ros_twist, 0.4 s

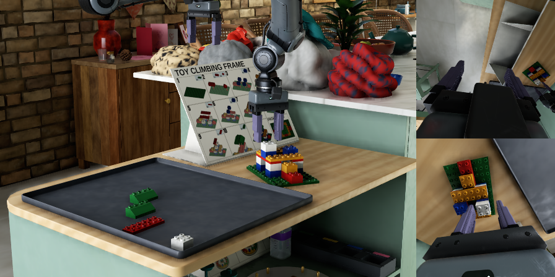R 351 -293 112, 0 0 -100, -88 47 0, 49. L 547 118 326, 0 0 -100, 0 -100 0, 94. Base. Camera -1076 -1389 540, 72 66 -24, 68 -74 0

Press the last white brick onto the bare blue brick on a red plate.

right_twist: {linear: {x: -0.209, y: -0.075, z: 0.019}, angular: {x: 0.01, y: -0.01, z: 0.24}}
right_gripper: {position: 0.049}
left_twist: {linear: {x: 0.000, y: 0.000, z: 0.000}, angular: {x: 0.00, y: 0.00, z: 0.00}}
left_gripper: {position: 0.094}
cmd_vel: {linear: {x: 0.000, y: 0.000}, angular: {z: 0.000}}
